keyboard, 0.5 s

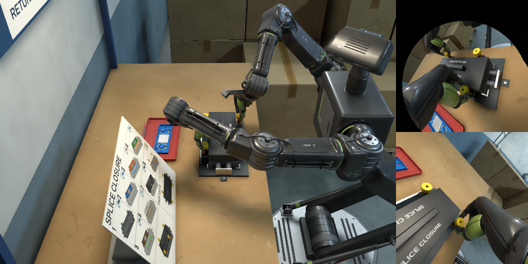R 137 904 1218, -1 100 1, -23 -1 97, 10, tips 14 29 124, 15 63 125, 7 44 63, -10 42 56, -22 41 51. L 1 904 1050, 1 100 0, -72 0 -69, 10, tips 16 -30 124, 15 -64 126, 7 -45 63, -10 -43 56, -22 -42 51. Base. Camera 996, -2 63 78, 100 2 0

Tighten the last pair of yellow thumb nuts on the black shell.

R> r1 q15 z5 thumb -2 -18 3 index -2 18 5 ring 0 -1 0 L> a1 r1 q15 j1 z4 thumb 1 17 4 index -2 -17 5
